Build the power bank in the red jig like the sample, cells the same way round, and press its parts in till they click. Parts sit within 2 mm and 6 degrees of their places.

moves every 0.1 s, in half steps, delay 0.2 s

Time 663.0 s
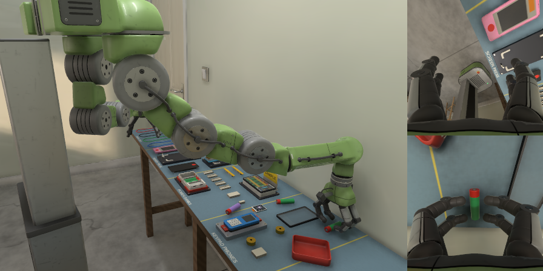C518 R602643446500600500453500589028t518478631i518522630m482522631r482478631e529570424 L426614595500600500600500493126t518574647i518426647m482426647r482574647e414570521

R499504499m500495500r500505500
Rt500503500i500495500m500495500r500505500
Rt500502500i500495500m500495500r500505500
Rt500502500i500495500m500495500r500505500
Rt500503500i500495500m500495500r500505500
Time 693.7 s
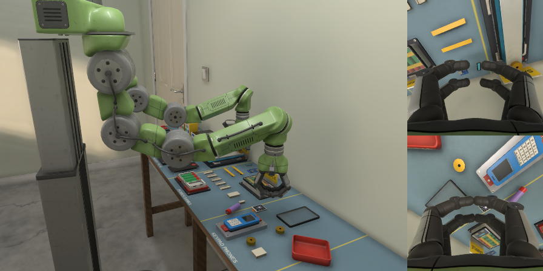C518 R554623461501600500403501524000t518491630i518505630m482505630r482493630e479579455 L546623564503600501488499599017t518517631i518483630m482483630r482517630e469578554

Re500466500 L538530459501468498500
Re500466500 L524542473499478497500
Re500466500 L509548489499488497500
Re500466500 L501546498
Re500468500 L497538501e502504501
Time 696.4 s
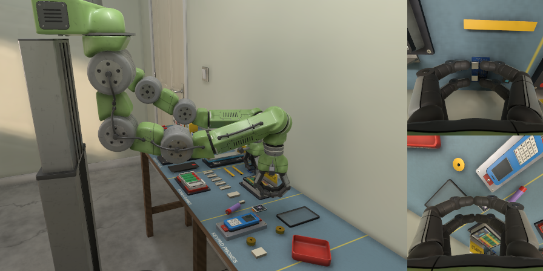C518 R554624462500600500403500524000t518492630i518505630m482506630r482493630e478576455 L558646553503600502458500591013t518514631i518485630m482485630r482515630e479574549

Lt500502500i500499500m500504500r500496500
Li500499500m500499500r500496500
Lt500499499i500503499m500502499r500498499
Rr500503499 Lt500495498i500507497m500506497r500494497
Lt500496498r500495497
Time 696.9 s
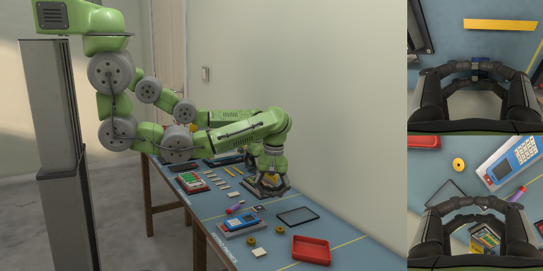C518 R554624462500600500403500524000t518492630i518505630m482506629r482493630e478576455 L558646553503600502458500591010t518512631i518486631m482488631r482511631e479573549

hold
hold
L496476500
L491452496
L473438482
L446442467t500496498i500507497m500508496r500493496
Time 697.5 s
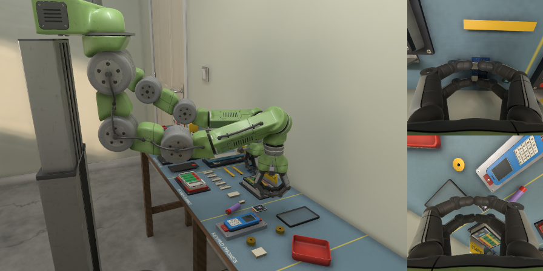C518 R554624462500600500403500524000t518492630i518505630m482506630r482493630e478576455 L558644553503600502458500591006t518511630i518488630m482488631r482511631e479574549

L424462454
L412484445t500495498i500508496m500509495r500491495
L407498441
L407500441t500494497i500510495m500511494r500490494
L407500441
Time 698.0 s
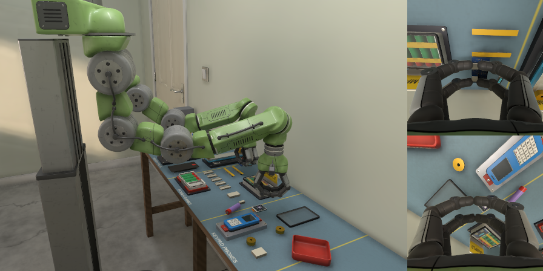C518 R554623462500600500403500524000t518492630i518505630m482506630r482493630e478576455 L544633544504600502458500591006t518511630i518488630m482488631r482511631e465586545

L407500441
L407500441
L407500441
L407500441
L407500441
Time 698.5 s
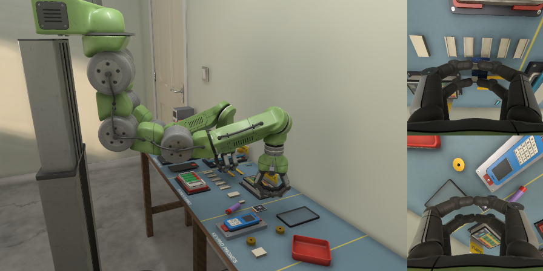C518 R554624462500600500403500524000t518492630i518505630m482506630r482493630e478576455 L520633528504600502458500591006t518511631i518488631m482488631r482511631e445595541

L410502444
L417508449
L440518463
Rr500502499 L464524477
L484518491
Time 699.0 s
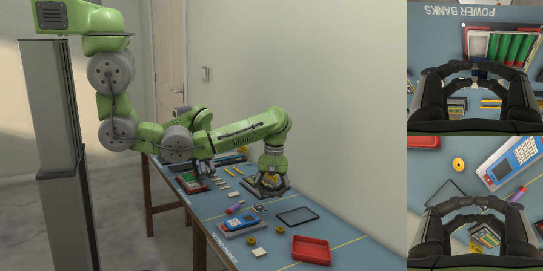C518 R554623462500600500403500524000t518492630i518505630m482506630r482493630e478576455 L497634513504600502458500591006t518511631i518488631m482488631r482511631e428599540

hold
L497500501499500502500
hold
hold
hold
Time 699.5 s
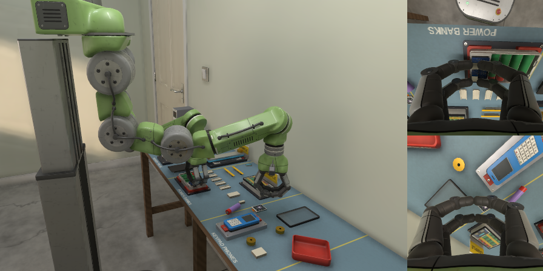C518 R554624462500600500403500524000t518492630i518505630m482506630r482493630e478576455 L493637510503600502458500591006t518511631i518488631m482488631r482511631e425601540

L500502500
L500504500500502500500
L497504501
L497506501
L497506501
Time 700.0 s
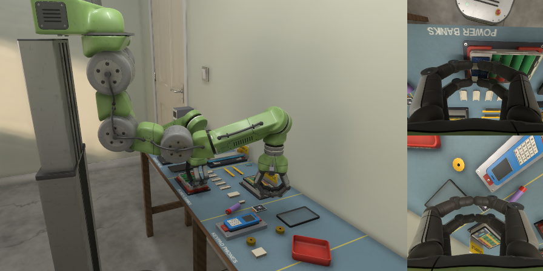C518 R554624462500600500403500524000t518492630i518505630m482506630r482493630e478576455 L493638510503600502459499591006t518511631i518488631m482488631r482511631e425601540

Rt500502499i500497499 L498506499
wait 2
L497500501
hold
Lt500495497i500507496m500508496r500492496
L497498501t500498499i500503499m500503499r500497499
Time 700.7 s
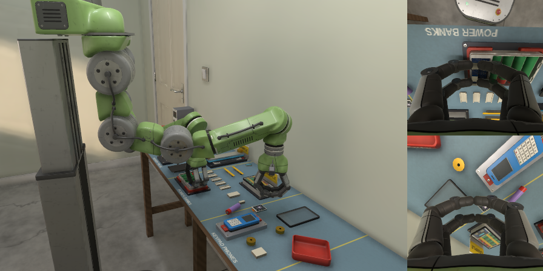C518 R554624462500600500403500524000t518492630i518504630m482506630r482493630e478576455 L492639510503600502459499591006t518511631i518488631m482488631r482511631e425602541

Rt500501499 L497496501t500501500i500499500m500499500r500501500
Lt500502500
Lt500503500i500497500m500497500r500503500
Lt500504500i500497500m500497500r500504500
hold
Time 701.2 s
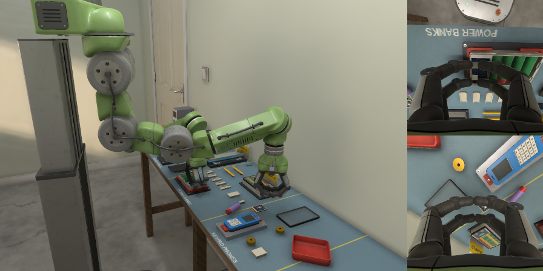C518 R554624462500600500403500524000t518491630i518504630m482506630r482493630e478576455 L492639510503600502459499591008t518512631i518488631m482488631r482512631e425602541

Lt500501500
hold
Ri500498498 L500500500
hold
Ri500498499
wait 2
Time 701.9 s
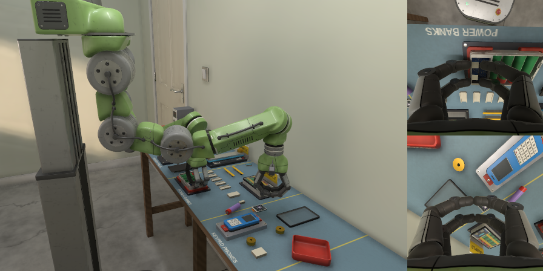C518 R554624462500600500403500524000t518491630i518504630m482506630r482493630e478576455 L493639510503600502459499591013t518515631i518485631m482485631r482515631e425602541

L501476503
L505452509t500502500i500498500m500498500r500502500
L525446528t500503500i500497500m500497500r500503500
L546456551500502500500
L563474569502504501500
L571490576502504501500
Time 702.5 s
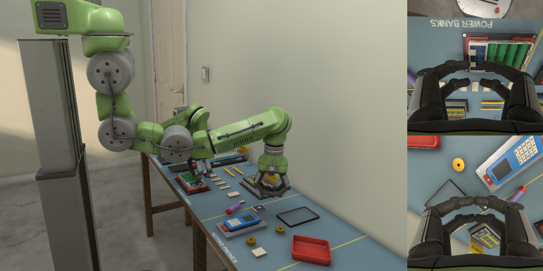C518 R554623462500600500403500524000t518491630i518504630m482506630r482493630e478576455 L497631514503600502459500591018t518517631i518483631m482483631r482517631e428598540

L574498578502504501500
L574498578502504501500
L574498578
L572498577503504499500
L572498577503504499500
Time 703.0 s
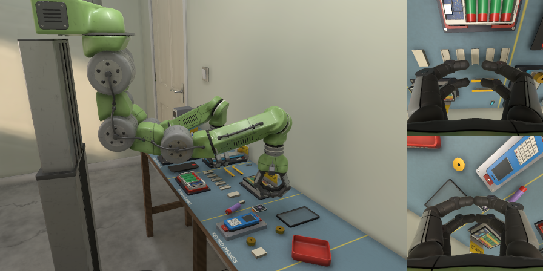C518 R554624462500600500403500524000t518491630i518504630m482506630r482493630e478576455 L516629534501600502463498593019t518518631i518482631m482482631r482518631e442593542

L572498577502504501500
L572498577
L574498578503504499500
L571500574
L564504567503504499500
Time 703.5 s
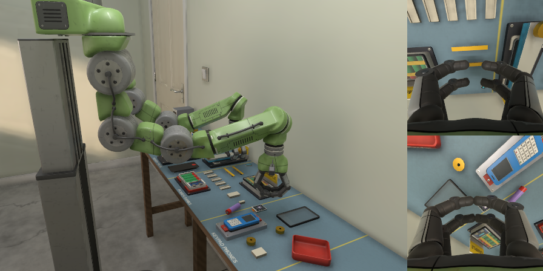C518 R554624462500600500403500524000t518491630i518504630m482506630r482493630e478576455 L536629554499600503465497594019t518518631i518482631m482482631r482518631e460587548

L545514549
L528520527
L511516511
hold
hold
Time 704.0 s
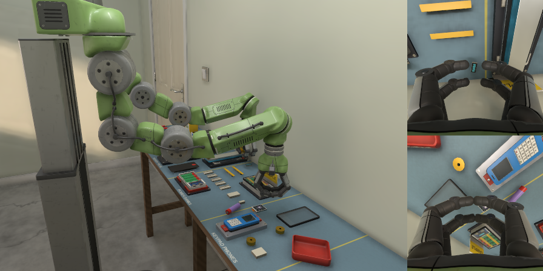C518 R554624462500600500403500524000t518491630i518504630m482506630r482493630e478576455 L548631567499600504468495595019t518518631i518482631m482482631r482518631e473578555

hold
hold
hold
L500516500
L500534500
L500542500501502498500
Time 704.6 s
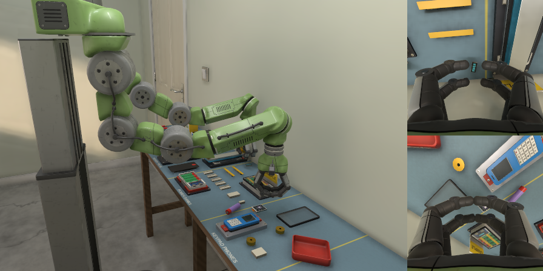C518 R554624462500600500403500524000t518491630i518504630m482506630r482493630e478576455 L549632568500600505468495595019t518518631i518482631m482482631r482518631e473579555

L500540500
L497532501
L497524501
L497520501
L498518499t500496500i500503500m500503500r500497500
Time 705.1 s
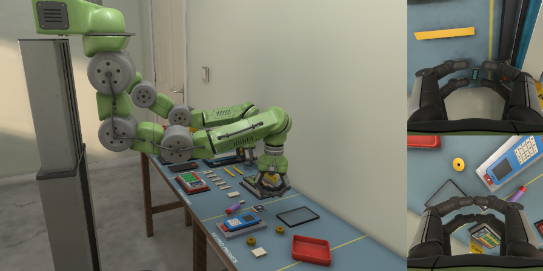C518 R554624462500600500403500524000t518491630i518504630m482506630r482493630e478576455 L550642568500600505468495595019t518518631i518482631m482482631r482518631e472580555

L498510499t500493500i500505500m500505500r500495500
L498502499i500505500m500505500r500495500
Li500505500m500505500r500495500
Lt500500499i500503498m500503498r500497498
Lt500499498i500505497m500505497r500495497
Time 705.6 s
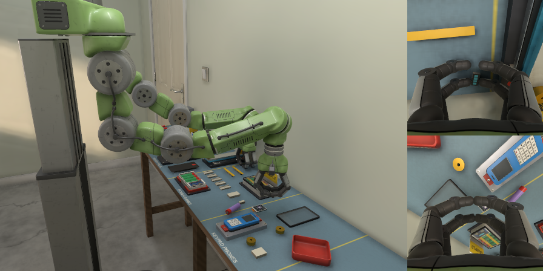C518 R554624462500600500403500524000t518491630i518504630m482506630r482493630e478576455 L550646568500600505468495595009t518512631i518486631m482486631r482514631e473580555

Lr500495497
Lt500498499i500504498m500506497r500494497
Lt500498499i500503499m500507497r500493497
L497494501t500497499i500503499m500508496r500492496
L497474501i500503499r500491496
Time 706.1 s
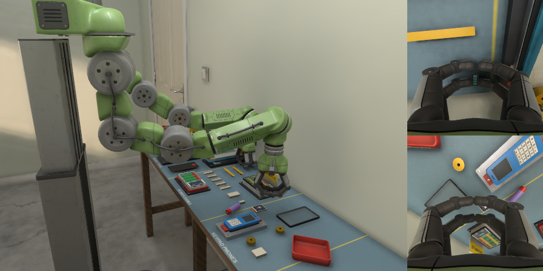C518 R554624462500600500403500524000t518491630i518504630m482506630r482493630e478576455 L550646568500600505468495595002t518510629i518492628m482488630r482513630e472580555

L494452498t500502502i500496503m500502500r500498500
L482432486r500497500
L465428470
L440450450499496502500i500498501r500497499
L423478434m500503499
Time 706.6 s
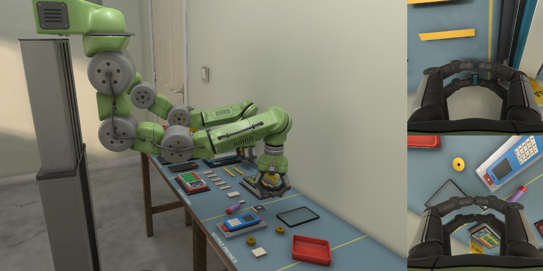C518 R554624462500600500403500524000t518491630i518504630m482506630r482493630e478576455 L548637567501600505468496595002t518510630i518492630m482488631r482512631e471581554

L415496427498496504500r500496498
L415500427498496504500m500504499
L417500428498496504500
L417500428498496504500
L415502427498496504500m500505497r500495497
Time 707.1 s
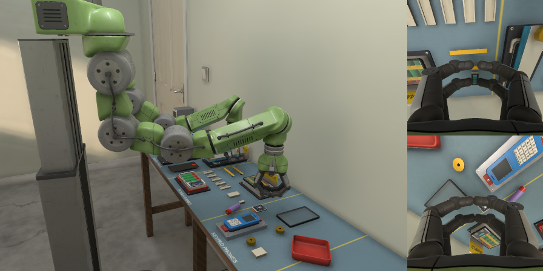C518 R554623462500600500403500524000t518491630i518504630m482506630r482493630e478576455 L532631552500600504466496594004t518511630i518490630m482488631r482512632e455590547

L415502427501496503500
L415502427501496503500
Rt500502500 L415500427498496504500m500506497
L415500427498496504500r500494497
Rt500502499 L418504430498496504500r500494496
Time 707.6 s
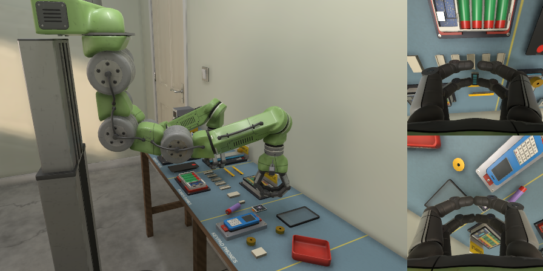C518 R554624462500600500403500524000t518491630i518504630m482506630r482493630e478576455 L508631531499600505462495592005t518511630i518490630m482488632r482512632e438595542

L428514438499496502500m500506496
L439524449m500507496r500493496
L461530469499498502500
L482532486r500493496
L495522496
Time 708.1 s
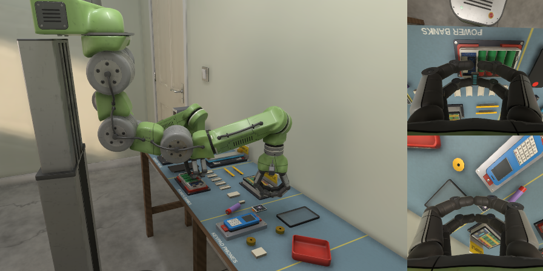C518 R554623462500600500403500524000t518492630i518505630m482506630r482493630e478576455 L490632515498600504459495591005t518511630i518490630m482488632r482512631e424596541

Lm500508495
Lr500492495
hold
Lm500509495r500491495
hold
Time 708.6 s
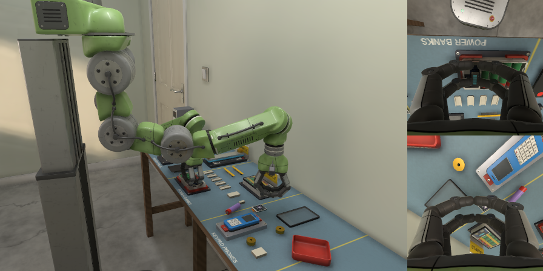C518 R554624462500600500403500524000t518492630i518505630m482506630r482493630e478576455 L487638512497600504459495591005t518511630i518490630m482488631r482512631e423599542

Rt500501499
L499502502m500510494
Rm500499499 L499504502500498500500r500490494
L499506502
L497506501
Rm500498499 L497506501r500489494
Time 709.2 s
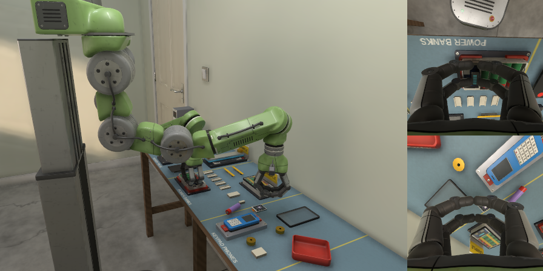C518 R554624462500600500403500524000t518491630i518505630m482506630r482493630e478576455 L487638512497600504458495591005t518511630i518490630m482488631r482512631e423599542

Lm500511493
hold
L497498501
Lm500512493
Lt500503500i500496500m500509493r500492494
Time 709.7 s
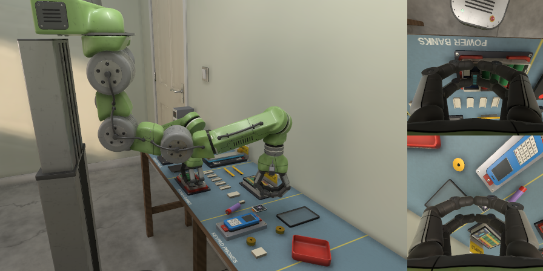C518 R554624462500600500403500524000t518491630i518505630m482506629r482493630e478576455 L487640512497600504458495591005t518511630i518490630m482488631r482512631e423600542

Lt500506500i500493500m500505493r500495494
Lm500504494r500496494
Lm500503495r500497495
Lm500502497
Lr500498498
